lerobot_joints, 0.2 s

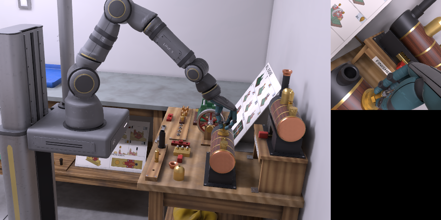R joints -23 21 -24 111 27 14 -21, 542 28 156, 0 1 -100, 100 0 0, 2, tips 10 30 104, 23 43 105, 5 46 105. Torso joints 584. Base. Camera 505 -1173 636, -13 93 -34, 99 15 4
{"j1.pos": -23.2, "j2.pos": 21.0, "j3.pos": -23.8, "j4.pos": 111.1, "j5.pos": 27.2, "j6.pos": 14.0, "j7.pos": -20.5, "grip.pos": 2, "thumb_x.pos": 9.8, "thumb_y.pos": 30.2, "thumb_z.pos": 104.0, "index_x.pos": 22.5, "index_y.pos": 42.9, "index_z.pos": 105.2, "middle_x.pos": 4.6, "middle_y.pos": 46.2, "middle_z.pos": 105.0, "t1.pos": 583.7, "forward.pos": 0.0, "left.pos": 0.0, "turn_left.pos": 0.0}

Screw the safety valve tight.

{"j1.pos": -54.3, "j2.pos": 32.1, "j3.pos": -54.0, "j4.pos": 108.6, "j5.pos": 13.4, "j6.pos": 20.3, "j7.pos": 24.8, "grip.pos": 0, "thumb_x.pos": 16.3, "thumb_y.pos": 46.5, "thumb_z.pos": 98.2, "index_x.pos": 18.0, "index_y.pos": 33.5, "index_z.pos": 101.0, "middle_x.pos": 4.4, "middle_y.pos": 38.2, "middle_z.pos": 101.0, "t1.pos": 583.1, "forward.pos": 0.0, "left.pos": 0.0, "turn_left.pos": 0.0}
